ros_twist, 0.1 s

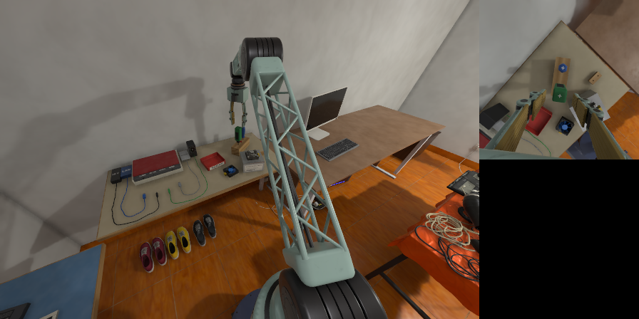R 1005 -304 265, 0 0 -100, -82 -58 0, 72. Camera 56 171 796, 69 -35 -64, -46 -89 0

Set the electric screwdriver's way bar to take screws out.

twist: {linear: {x: 0.002, y: 0.005, z: -0.195}, angular: {x: 0.00, y: 0.00, z: 0.00}}
gripper: {position: 0.072}
